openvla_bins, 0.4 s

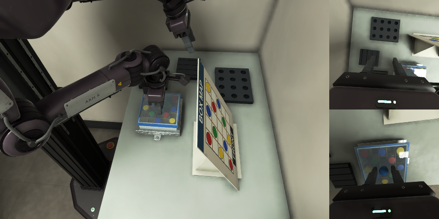R -17 -13 797, 5 59 81, -11 81 -58, 40. L 92 -227 784, 43 57 70, -11 80 -59, 50. Base. Camera 708, -5 -59 -80

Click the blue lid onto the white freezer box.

119 104 97 127 134 124 92 128 128 128 128 128 128 117 128 128 128
